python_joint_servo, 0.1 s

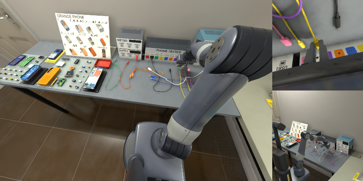R joints 13 29 84 9 43 -21, 591 -99 868, 42 2 -91, -5 100 0, 10. Torso joints 343. Base. Camera 10 162 1355, 53 7 -84, 13 -99 0
arm.servo_j([0.231, 0.509, 1.467, 0.165, 0.753, -0.374])
arm.gripper.move(0.010)
torso.move(0.343)
base.move(0.000, 0.000, 0.000)

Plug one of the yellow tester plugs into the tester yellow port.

arm.servo_j([0.171, 0.419, 1.518, 0.122, 0.785, -0.282])
arm.gripper.move(0.000)
